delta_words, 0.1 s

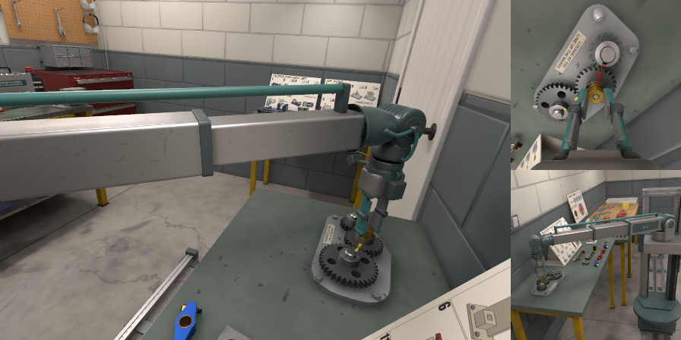R 271 327 488, 0 100 0, 94 0 33, 25. Base. Camera 399, 3 39 92, 100 -7 0

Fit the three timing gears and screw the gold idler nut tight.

R right 1 cw 3 close 12 B500500500
